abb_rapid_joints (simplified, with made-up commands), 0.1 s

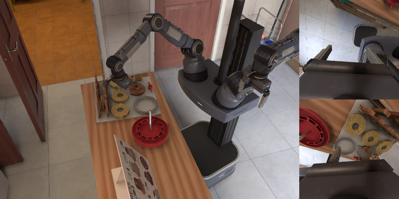R joints -7 49 1 66 -22 81 1, 551 -175 202, -20 -6 -98, 26 -96 0, 53. L joints -4 -33 -9 110 -25 100 -9, 180 360 404, 0 0 -100, 0 -100 0, 110. Torso joints 530. Base. Camera 1014 874 1233, -37 -62 -69, -85 52 0
T_ROB_R: MoveAbsJ [-7.3,49.1,1.0,65.8,-22.0,81.3,1.3], v10, fine, tool0;
T_ROB_R: g_MoveTo 53.1;
T_ROB_L: MoveAbsJ [-3.7,-33.3,-9.5,110.1,-25.3,99.9,-9.5], v10, fine, tool0;
T_ROB_L: g_MoveTo 110.0;
Set_torso [529.7];
Set_base [0.0,0.0,0.0];

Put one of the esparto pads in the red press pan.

T_ROB_R: MoveAbsJ [-7.5,54.2,1.2,61.2,-23.4,85.6,-3.4], v300, fine, tool0;
Set_base [-0.2,-0.1,0.0];
